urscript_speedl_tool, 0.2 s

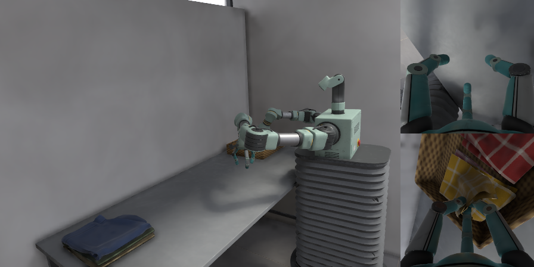R 383 598 2118, -41 85 32, 67 52 -53, 0, tips 0 -11 148, 4 4 148, -6 3 148. L 202 555 1517, 0 100 0, -90 0 45, 76, tips 0 46 147, 40 -23 147, -41 -23 147. Base. Camera 1492, -2 24 97, 100 8 0

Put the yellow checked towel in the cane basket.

speedl(in_tool([-0.002, 0.025, 0.009, 0.00, 0.00, 0.00]), a=5) # right
rq_move(156) # right
set_thumb([0.000, 0.000, 0.000]) # right
set_index([0.000, 0.000, 0.000]) # right
set_middle([0.000, 0.000, 0.000]) # right
speedl(in_tool([0.000, 0.000, 0.000, 0.00, 0.00, 0.00]), a=5) # left
rq_move(118) # left
set_thumb([0.000, 0.000, 0.000]) # left
set_index([0.000, 0.000, 0.000]) # left
set_middle([0.000, 0.000, 0.000]) # left
set_base([0.000, 0.000, 0.00])
